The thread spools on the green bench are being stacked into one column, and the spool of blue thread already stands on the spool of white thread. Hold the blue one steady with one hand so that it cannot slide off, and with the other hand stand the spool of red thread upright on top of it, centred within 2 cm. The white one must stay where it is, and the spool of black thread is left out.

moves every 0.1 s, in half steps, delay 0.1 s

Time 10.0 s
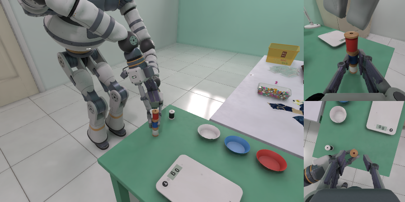C533 R496587388531594485457500410057e427495378 L499616388499534406400500501022e492567502

R484448508
R488462506
R491476506
R495486504 L502498504
L501492516
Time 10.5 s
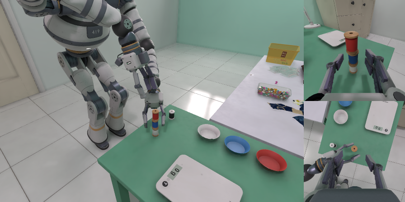C533 R493577389531594486457500410064e422486377 L499616388499534406400500501060e491567502

L501486533
L501478557
L500474573
L500472576
L498476565
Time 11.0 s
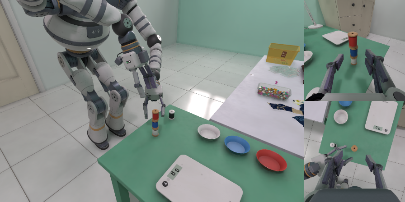C533 R493577389530594486457500410064e422486377 L500611400500535406400501500060e502563513

L498482545
L499490526
hold
L500498503
hold
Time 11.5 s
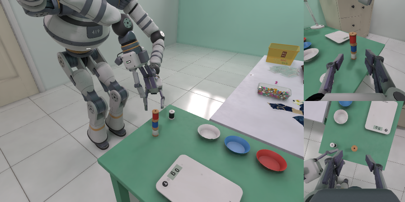C533 R492577390530594486457500410064e422486377 L500608409499534406400500501060e508559524

hold
hold
hold
hold
hold
